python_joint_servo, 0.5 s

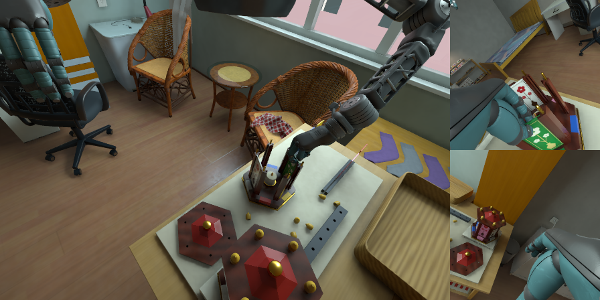R joints 26 68 -10 116 78 -77 1, 501 -345 1267, 1 -1 -100, 87 50 0, 96, tips 15 -12 123, 21 106 124, 4 106 125, -13 107 122. L joints 55 64 -97 107 102 -26 -58, 390 192 948, 2 -8 -100, -20 98 -8, 0, tips 15 -39 124, 24 -52 125, 6 -53 125, -10 -43 56. Torso joints 551. Base. Camera 825 -98 1438, -68 8 -73, 3 100 7
right.servo_j([0.456, 1.184, -0.173, 2.023, 1.361, -1.345, 0.010])
right.gripper.move(0.096)
right.move_thumb(0.015, -0.012, 0.123)
right.move_index(0.021, 0.106, 0.124)
right.move_middle(0.004, 0.106, 0.125)
right.move_ring(-0.013, 0.107, 0.122)
left.servo_j([0.963, 1.123, -1.692, 1.870, 1.781, -0.459, -1.019])
left.gripper.move(0.000)
left.move_thumb(0.015, -0.039, 0.124)
left.move_index(0.024, -0.052, 0.125)
left.move_middle(0.006, -0.053, 0.125)
left.move_ring(-0.010, -0.043, 0.056)
torso.move(0.551)
base.move(0.000, 0.000, 0.000)

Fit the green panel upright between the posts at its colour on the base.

left.servo_j([0.961, 1.122, -1.691, 1.867, 1.783, -0.459, -1.022])
left.gripper.move(0.017)
left.move_thumb(0.015, -0.028, 0.124)
left.move_index(0.023, -0.064, 0.125)
left.move_middle(0.006, -0.064, 0.125)
left.move_ring(-0.010, -0.041, 0.060)
